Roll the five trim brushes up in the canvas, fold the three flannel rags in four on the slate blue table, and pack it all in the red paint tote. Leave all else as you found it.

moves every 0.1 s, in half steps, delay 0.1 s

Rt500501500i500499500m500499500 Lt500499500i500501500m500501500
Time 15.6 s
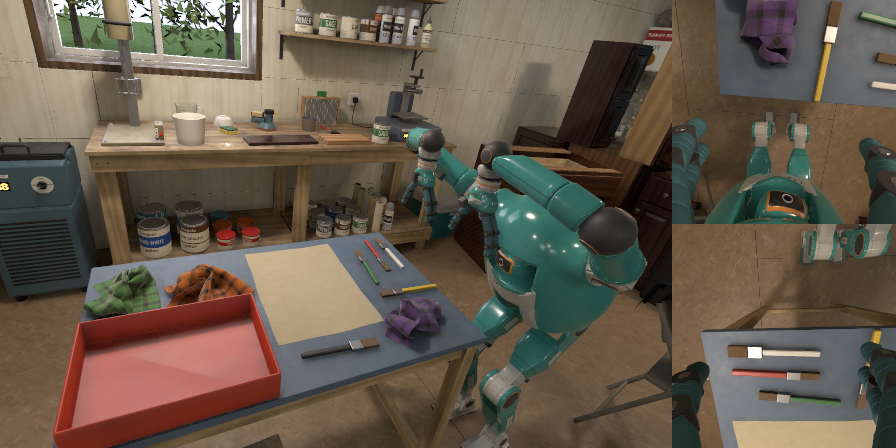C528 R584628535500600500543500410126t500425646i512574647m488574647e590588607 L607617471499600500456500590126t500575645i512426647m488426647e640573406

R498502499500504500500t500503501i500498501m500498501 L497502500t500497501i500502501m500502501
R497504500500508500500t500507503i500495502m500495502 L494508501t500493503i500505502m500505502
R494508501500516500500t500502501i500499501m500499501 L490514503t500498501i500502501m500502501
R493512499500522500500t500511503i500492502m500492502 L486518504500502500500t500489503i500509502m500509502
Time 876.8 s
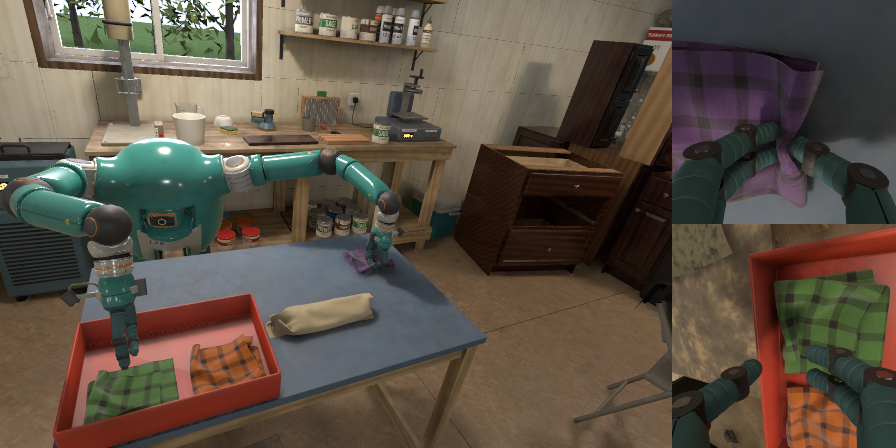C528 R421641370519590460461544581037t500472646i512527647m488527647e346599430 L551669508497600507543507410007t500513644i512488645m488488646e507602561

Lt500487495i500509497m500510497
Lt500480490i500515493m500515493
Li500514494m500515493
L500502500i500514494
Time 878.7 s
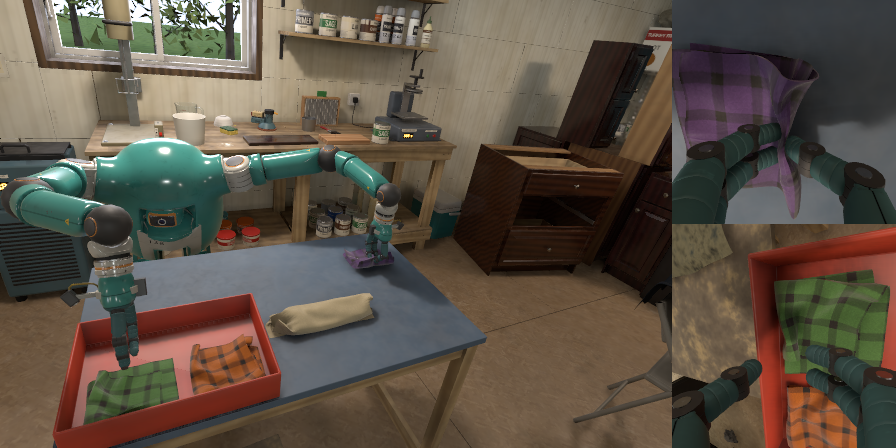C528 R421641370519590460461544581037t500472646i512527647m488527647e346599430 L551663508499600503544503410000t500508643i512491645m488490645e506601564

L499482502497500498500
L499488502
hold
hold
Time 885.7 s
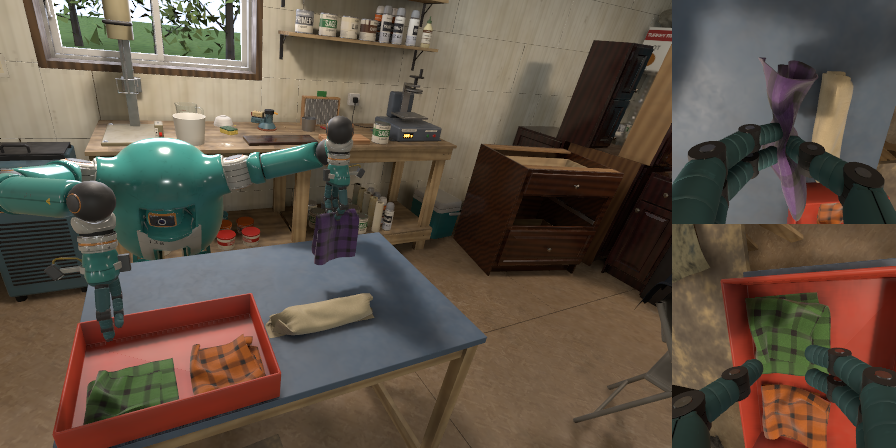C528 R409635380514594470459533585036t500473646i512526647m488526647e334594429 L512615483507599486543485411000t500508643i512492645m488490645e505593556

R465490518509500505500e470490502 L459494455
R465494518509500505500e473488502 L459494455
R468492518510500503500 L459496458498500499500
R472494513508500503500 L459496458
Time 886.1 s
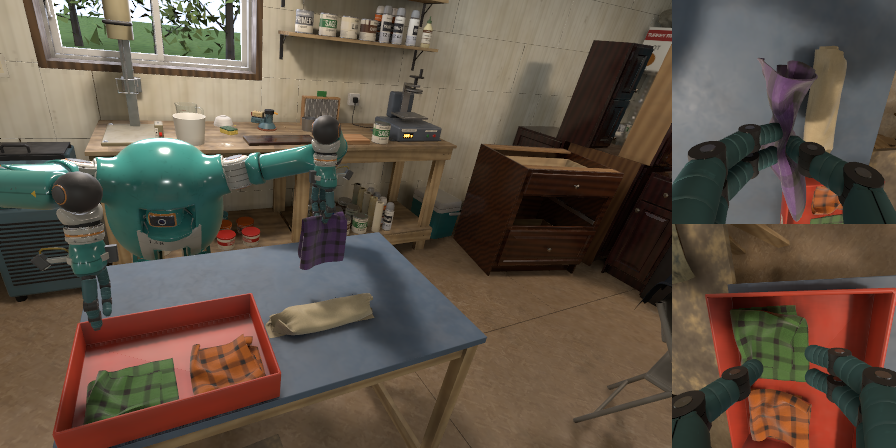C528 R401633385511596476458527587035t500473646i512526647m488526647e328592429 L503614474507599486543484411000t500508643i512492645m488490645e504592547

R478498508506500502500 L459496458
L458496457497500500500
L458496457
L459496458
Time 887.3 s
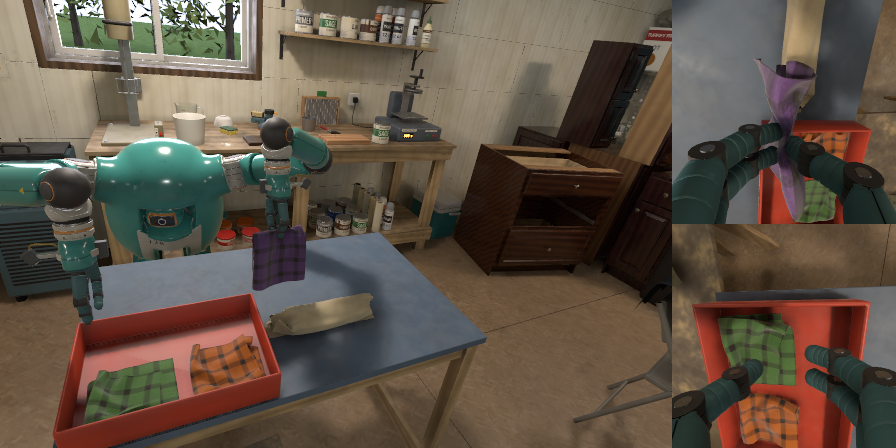C528 R396632387510597480458522588035t500473646i512526647m488526647e325592428 L476612444509598482543480412000t500508643i512492645m488490645e494588516

L459502458
L459502458497500500500
L459500458496500499500
L457500458
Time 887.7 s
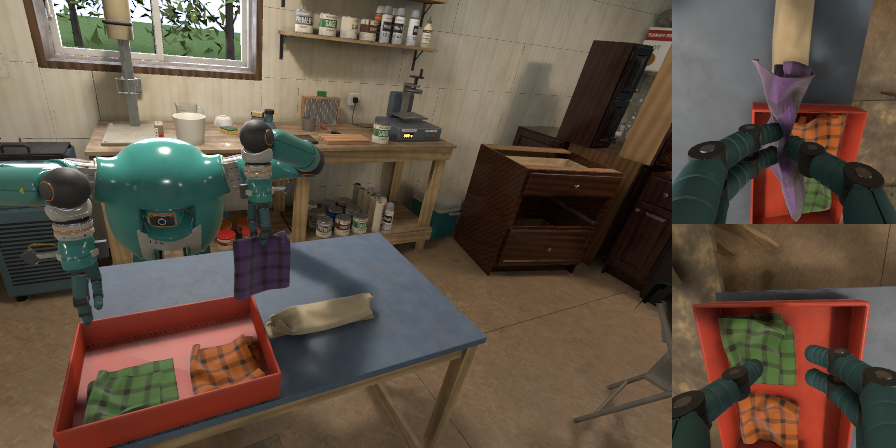C528 R396632387510597480458522588035t500473646i512526647m488526647e325592428 L468613436509598480543478412000t500508643i512492645m488490645e489587509

L457500458497500498500
L459502458
L459502458496500499500
L458504459
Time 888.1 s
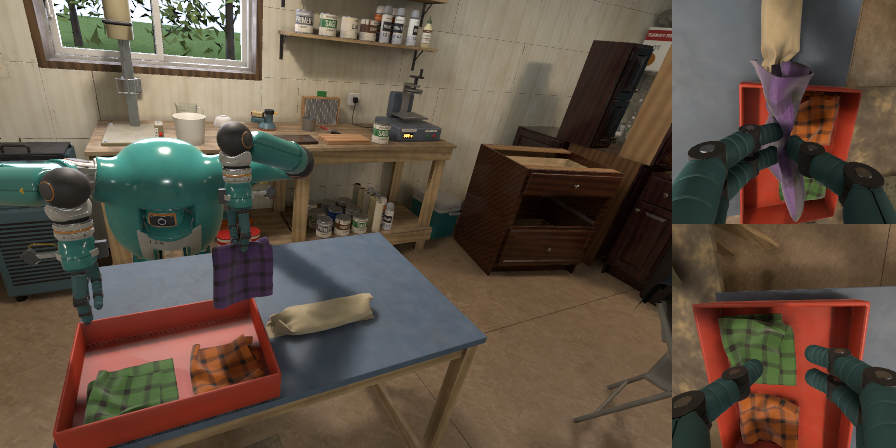C528 R396632387510597480458522588035t500473646i512526647m488526647e325592429 L458613426511597478542476413000t500508643i512492645m488490645e480586499

L457506461
L457512461
L457518464
L459524465
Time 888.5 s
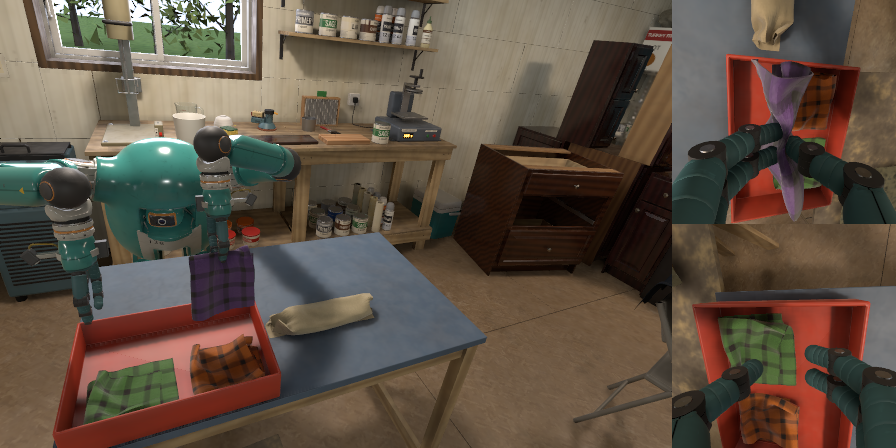C528 R396632387510597480458522588035t500473646i512526647m488526647e325592428 L450614418511597477542474413000t500508643i512492645m488490645e473587493

L458526467
L458526467
L459526468
L465534470
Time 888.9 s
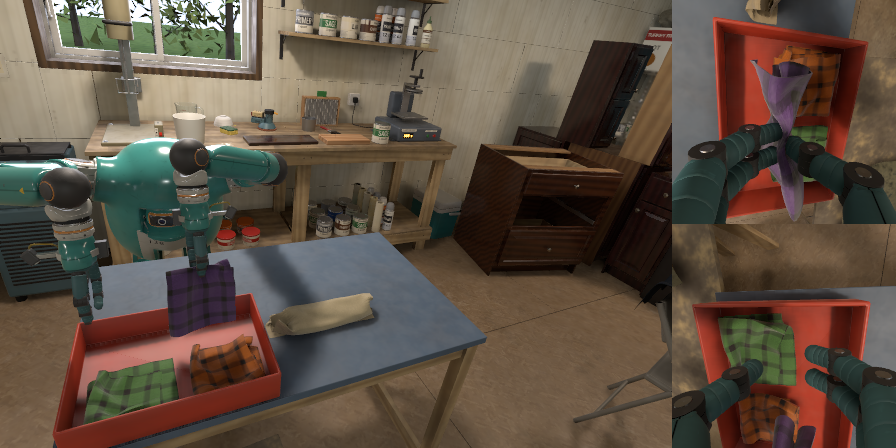C528 R396632387510597480458522588035t500473646i512526647m488526647e325592428 L441619410511597477542474413000t500508643i512492645m488490645e464589487

L473540476
L485538483
L493530489
L498516496
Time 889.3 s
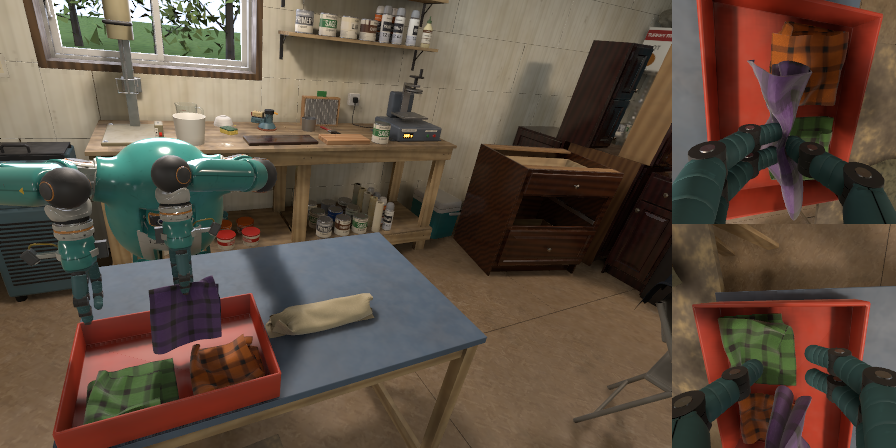C528 R396632387510597480458522588035t500473646i512526647m488526647e325592428 L436627405511597477542474413000t500508643i512492645m488490645e459592482

hold
hold
hold
hold
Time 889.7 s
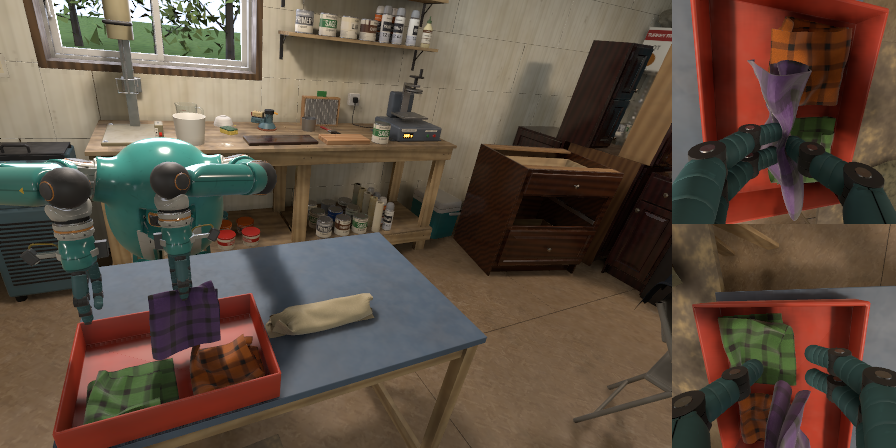C528 R396632387510597480458522588035t500473646i512526647m488526647e325592429 L435629404511597477542474413000t500508643i512492645m488490645e459593482

hold
hold
hold
hold
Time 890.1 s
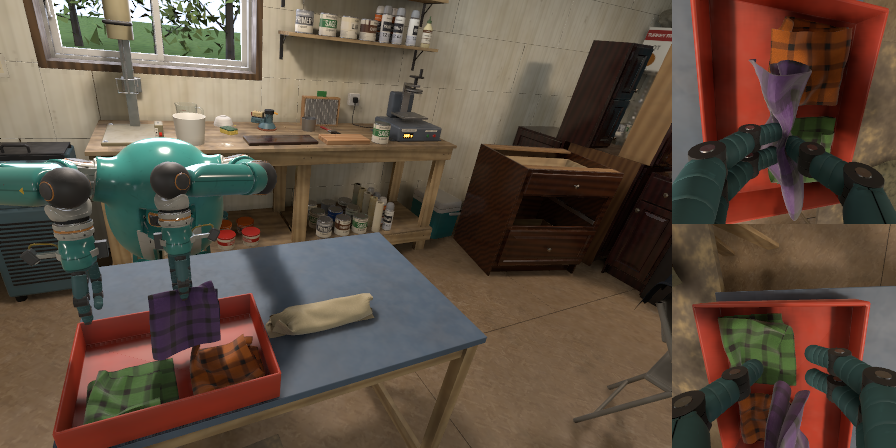C528 R396632387510597480458522588035t500473646i512526647m488526647e325592428 L435629404511597477542474413000t500508643i512492645m488490645e459593482

hold
hold
hold
hold
hold
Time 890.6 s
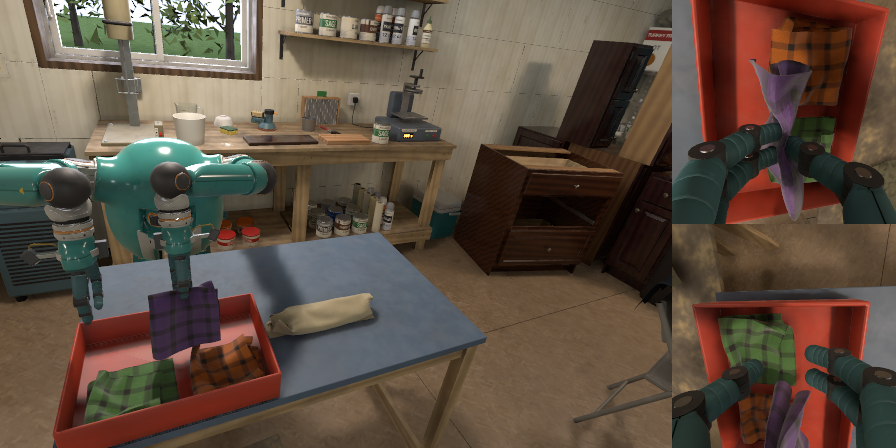C528 R396632387510597480458522588035t500473646i512526647m488526647e325592428 L435629404511597477542474413000t500508643i512492645m488490645e459593482

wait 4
L501500498
L502504497
L503510492498500499500
L506518487497500498500
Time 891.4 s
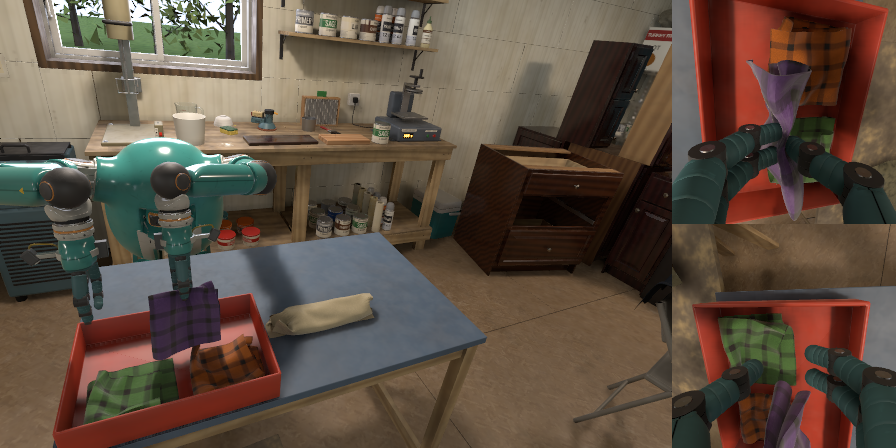C528 R396632387510597480458522588035t500473646i512526647m488526647e325592429 L436629404511597476542474413000t500508643i512492645m488490645e459594482

L507520485
L508522483497500498500
L509522482
L509520482496500499500
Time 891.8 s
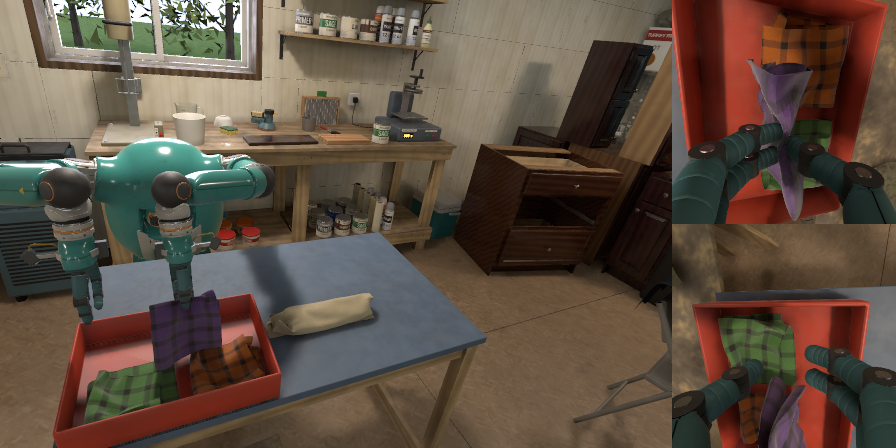C528 R396632387510597480458522588035t500473646i512526647m488526647e325592429 L437633400513596475542472414000t500508643i512492645m488490645e459596481

L508520481494500498500
L509520482494500498500
L509520482494500498500
L509520482494500498500
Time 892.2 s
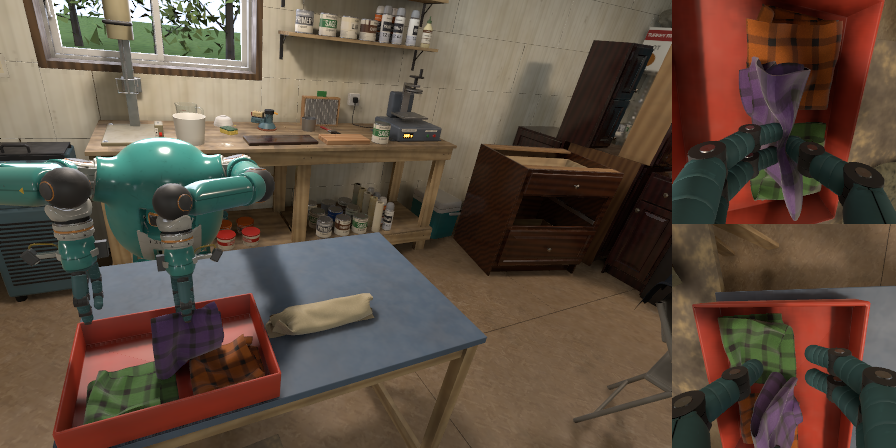C528 R396632387510597480458522588035t500473646i512526647m488526647e325592429 L439638396514595471541468415000t500508643i512492645m488490645e458599480

L508520481
L508520481497500498500
L508522481495500496500
L509522482494500498500
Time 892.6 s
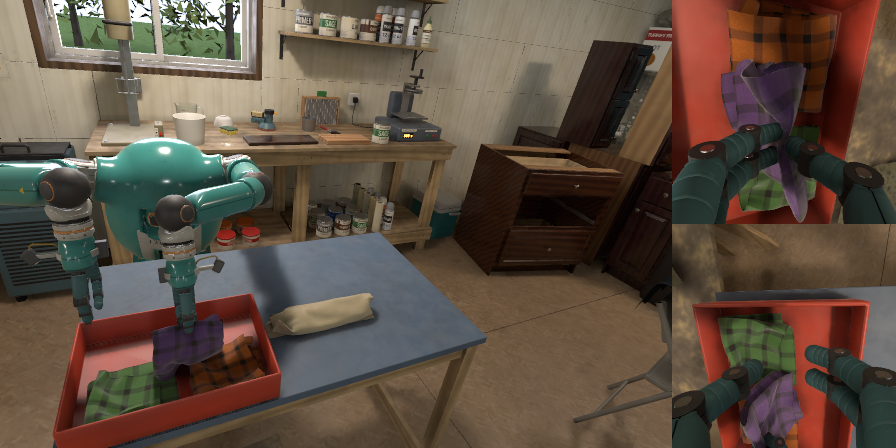C528 R396632387510597480458522588035t500473646i512526647m488526647e325592429 L441642392515594468541465416000t500508643i512492645m488490645e457601479

L509520482494500498500
L508520483
L508522483496500499500
L508522483494500498500
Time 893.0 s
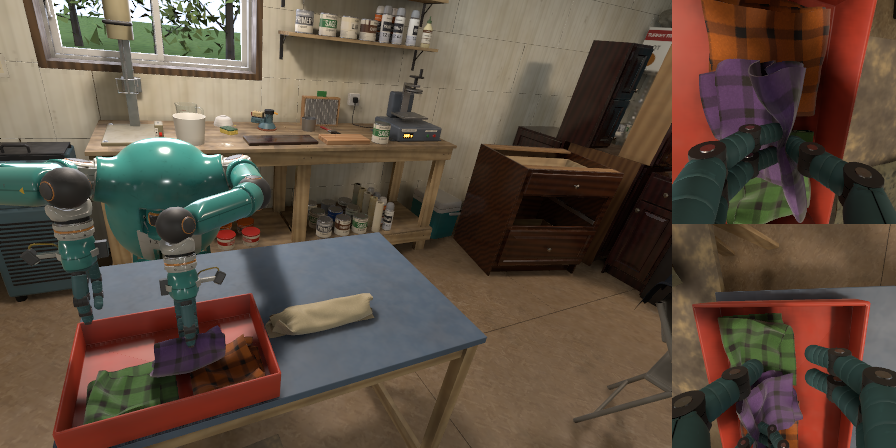C528 R396632387510597480458522588035t500473646i512526647m488526647e325592429 L443646388517592465540461417000t500508643i512492645m488490645e456604478

L508520483
L506516487497500498500
L506512489
L502508494
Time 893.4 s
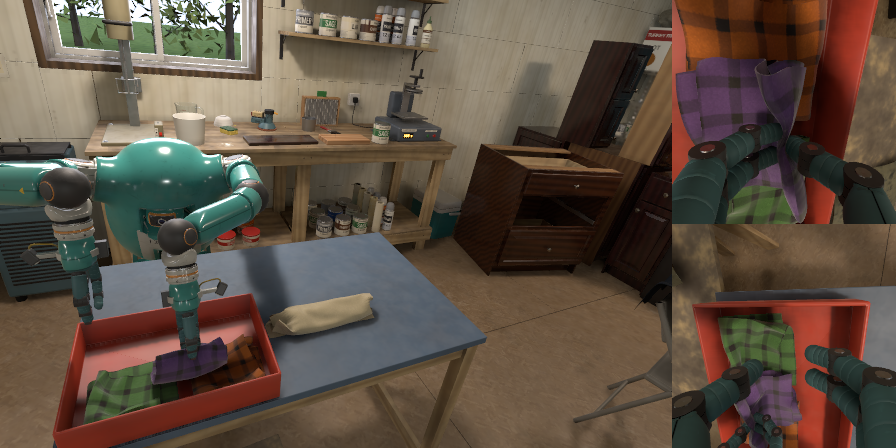C528 R396632387510597480458522588035t500473646i512526647m488526647e325592429 L445651384518591462539458418000t500508643i512492645m488490645e454607477

hold
L500500500
hold
hold
L502502497
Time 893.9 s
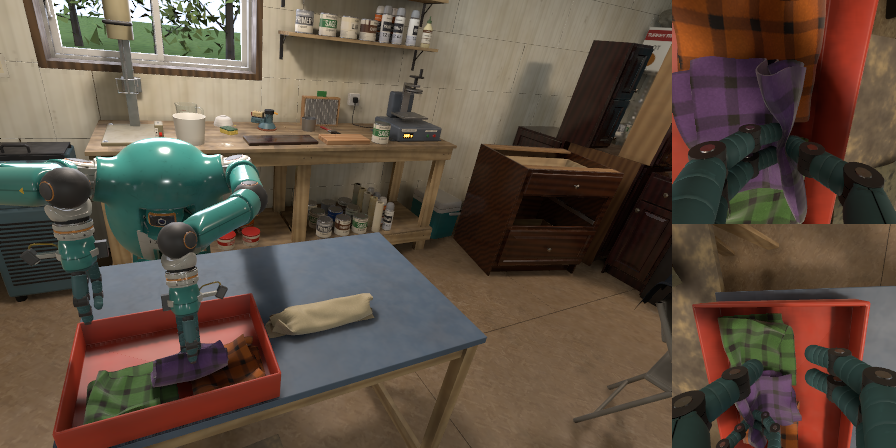C528 R396632387510597480458522588035t500473646i512526647m488526647e325592429 L445651384518591462539458418000t500508643i512492645m488490645e454607477

L502506494498500499500
L505512491496500499500
L507514488496500499500
L507516488497500498500
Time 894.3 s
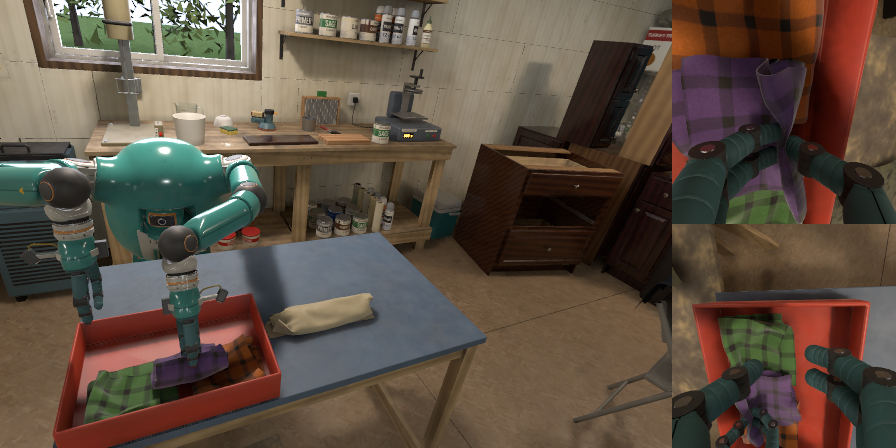C528 R396632387510597480458522588035t500473646i512526647m488526647e325592429 L446653382519590460539456419000t500508643i512492645m488490645e454608477

L504516485497500498500
L504516485496500499500
L507514488496500499500
L507516488497500498500
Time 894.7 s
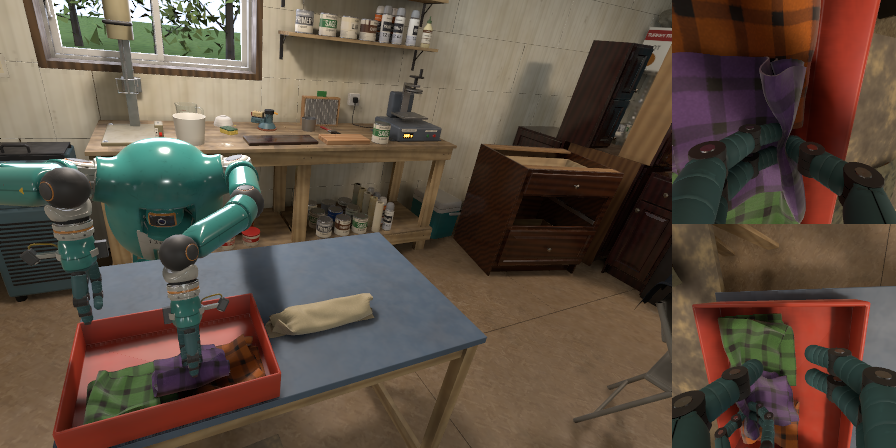C528 R396632387510597480458522588035t500473646i512526647m488526647e325592429 L448657379520588458539453420000t500508643i512492645m488490645e452611476

L506516489497500498500
L503514490
L503508492
L501504496
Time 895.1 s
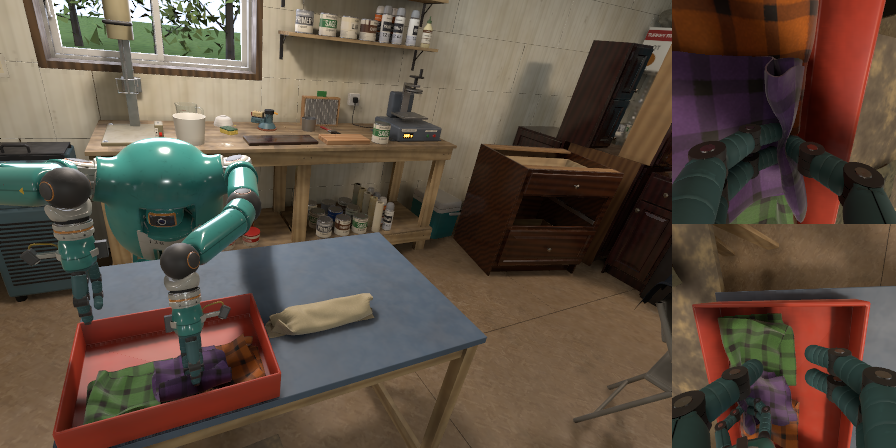C528 R396632387510597480458522588035t500473646i512526647m488526647e325592429 L449659377521588457538452421000t500508643i512492645m488490645e450612475

hold
hold
L500498500t500485492i500512495m500514494
L500494500t500486493i500511495m500512495
L501492498t500491496i500507497m500508497
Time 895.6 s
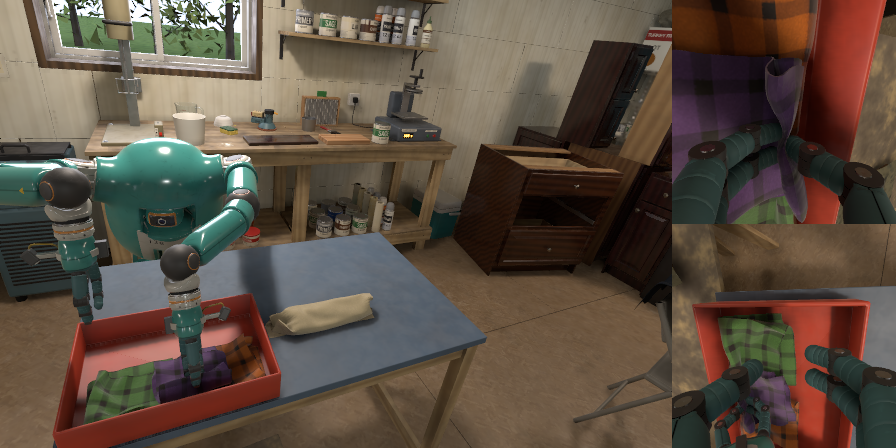C528 R396632387510597480458522588035t500473646i512526647m488526647e325592429 L449659376521588457538452421000t500508643i512492645m488490645e449613475

L501494498t500501500i500498500m500499500
L500496497t500509502i500492501m500493501
L500496497t500509502i500492502
L501496498t500512502i500490502m500491501
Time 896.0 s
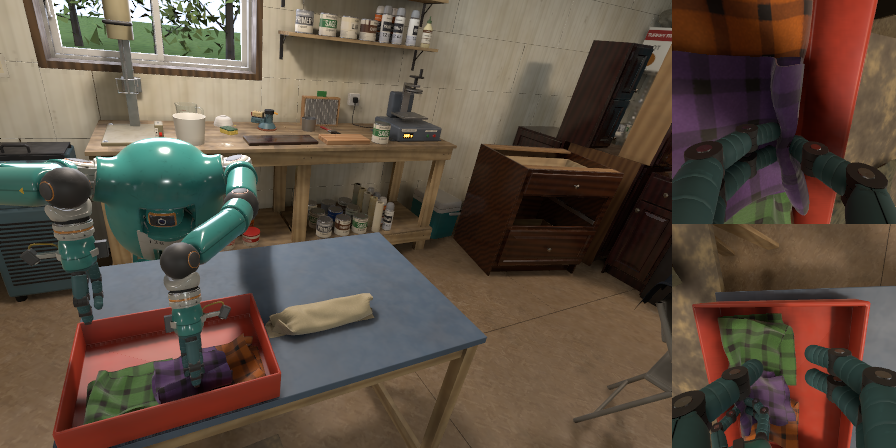C528 R396632387510597480458522588035t500473646i512526647m488526647e325592429 L449658376521588457538452421009t500513644i512487646m488487646e449612475

L501494498t500506501i500495501m500495501
L501494498t500507500i500493500m500494500
L501494498t500503500i500496500
L501492498t500505500i500494500m500494500
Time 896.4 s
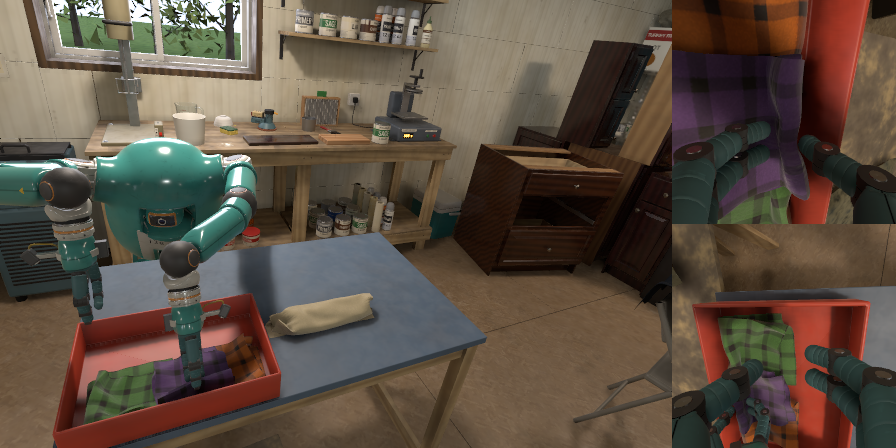C528 R396632387510597480458522588035t500473646i512526647m488526647e325592429 L449657376521588457538452421026t500522645i512479647m488479647e447612474

L501488498m500496500
L501484498t500504500i500496500m500496500
L500480500
L499470502
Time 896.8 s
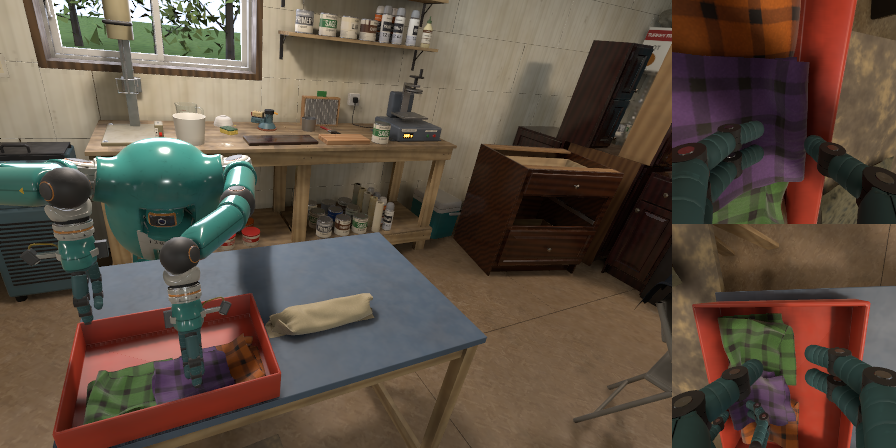C528 R396632387510597480458522588035t500473646i512526647m488526647e325592429 L449654375521588457538452421036t500527646i512474647m488474647e446610474

L499462502
L498456506
L494452511
L492448517
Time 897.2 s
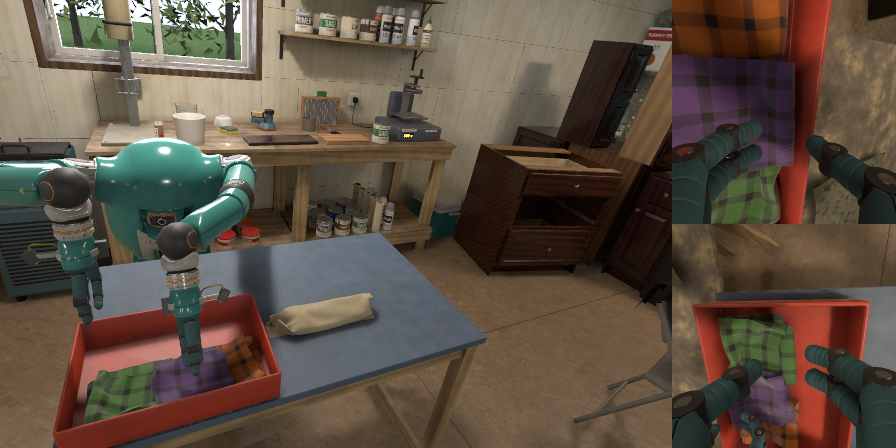C528 R396632387510597480458522588035t500473646i512526647m488526647e325592429 L448644377521587456538451421037t500528646i512473647m488473647e446605475

L491450521
L489458524
L490470523
L494484513
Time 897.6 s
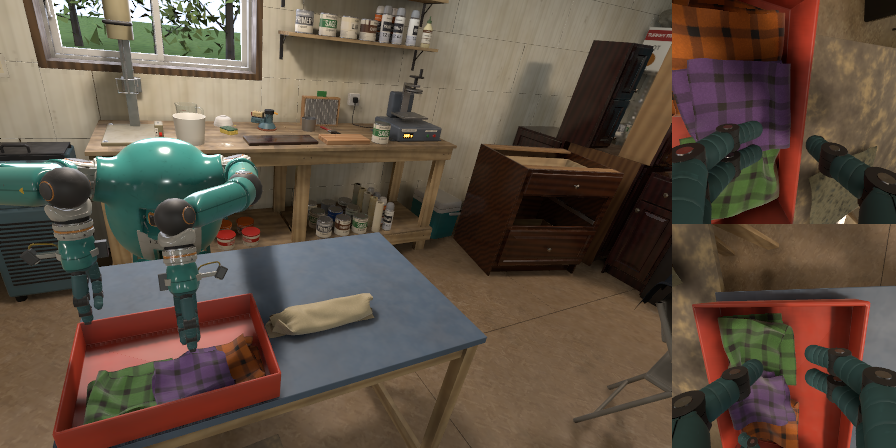C528 R396632387510597480458522588035t500473646i512526647m488526647e325592429 L446636381521587456538452421037t500528646i512473647m488473647e450600477

L496494505
hold
L500500500
hold
B500503500
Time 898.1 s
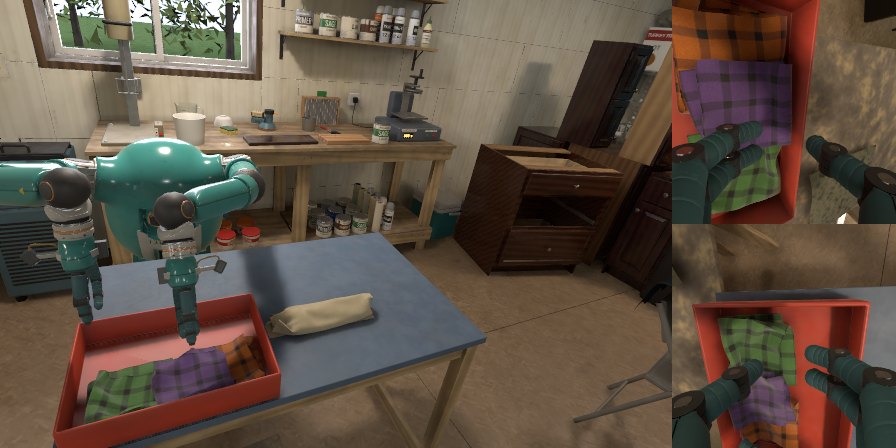C528 R396632387510597480458522588035t500473646i512526647m488526647e325592428 L446634382521588457538452421037t500528646i512473647m488473647e452599478

B500508500
B500513500
B501518500
R502500501 B501523500
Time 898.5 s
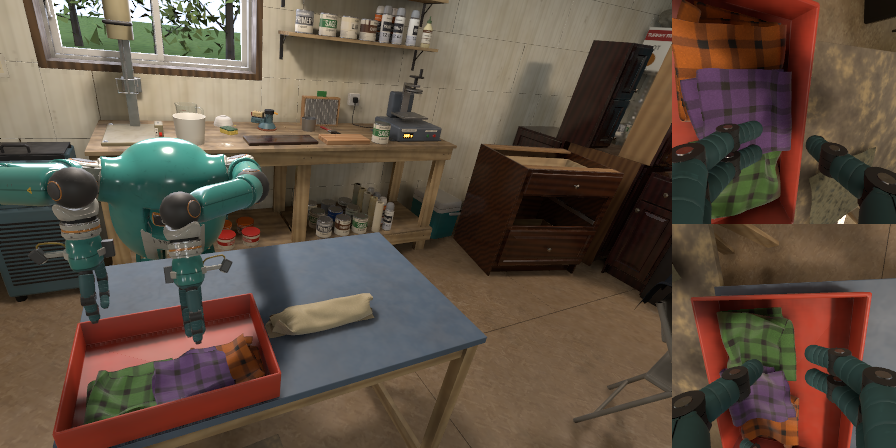C528 R401632389510597480458522588035t500473646i512526647m488526647e329592430 L450634384521588457538452421037t500528646i512473647m488473647e457599480

B501528500
B501531500
B501533500
B501535500
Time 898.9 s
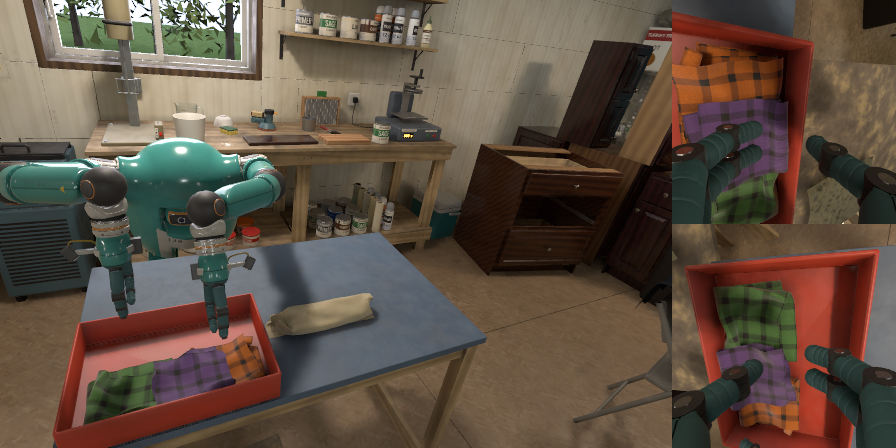C528 R412632393510597480458522588035t500473646i512526647m488526647e338592434 L461634388521588457538452421037t500528646i512473647m488473647e466599483

B501536500
B501536500
B501536500
B501534500
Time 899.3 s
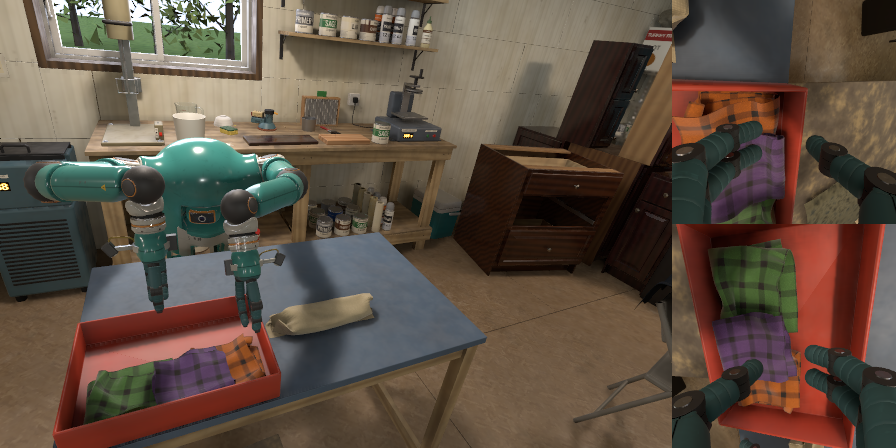C528 R428632400510597480458522588035t500473646i512526647m488526647e356592441 L477634395521588457538452421037t500528646i512473647m488473647e484599491

B501532500
B501529500
B500525500
B500520500
